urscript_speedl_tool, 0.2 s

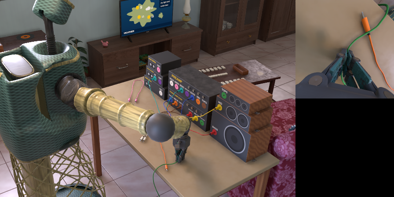R 191 1330 1573, 0 100 -1, -79 0 61, 2. Base. Camera 1350, 1 52 86, 100 -1 0

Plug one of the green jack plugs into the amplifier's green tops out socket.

speedl(in_tool([0.000, 0.000, 0.000, 0.00, 0.00, 0.00]), a=5)
rq_move(255)
set_base([0.000, 0.000, 0.00])
